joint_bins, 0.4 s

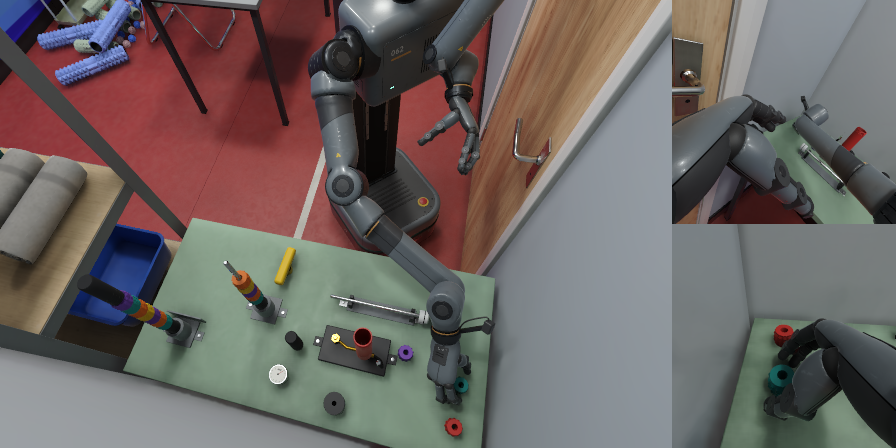R joints 51 33 -48 49 18 -51 111, 812 -322 30, 45 25 -86, 47 -88 0, 53, tips 17 12 124, 27 82 124, 6 82 124, -13 40 67. L joints 151 35 -113 144 -146 58 33, 381 -99 265, 24 -83 -50, -97 -26 -3, 96, tips 17 13 122, 29 -106 123, 6 -107 125, -18 -107 121. Torso joints 581. Base. Camera 787 -549 1051, -43 16 -89, 49 87 -8

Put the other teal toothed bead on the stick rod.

128 127 128 126 128 129 128 133 128 129 128 128 128 128 128 128 128 128 128 129 128 128 128 128 128 128 128 255 128 128 128 128 128 128 128 128 128 128 128 128 128 128 128 128
